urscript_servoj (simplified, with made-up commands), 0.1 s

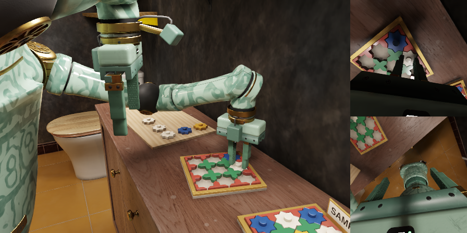R joints 136 13 -89 105 -96 110 -123, 412 3 1000, 0 0 -100, 0 -100 0, 110. L joints 80 22 -47 71 106 -138 -39, 648 205 788, 0 0 -100, 82 -57 0, 25. Torso joints 167. Base. Camera 515 -450 1169, -4 93 -36, 100 4 -3
right: servoj([2.3792, 0.2340, -1.5495, 1.8389, -1.6754, 1.9125, -2.1476])
right: rq_move(0)
left: servoj([1.3940, 0.3789, -0.8203, 1.2350, 1.8527, -2.4129, -0.6850])
left: rq_move(196)
set_torso([0.167])
set_base([0.000, 0.000, 0.0000])

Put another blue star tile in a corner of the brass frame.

left: servoj([1.4194, 0.3910, -0.8342, 1.2465, 1.9008, -2.4388, -0.6532])
set_base([0.000, 0.000, -0.0001])
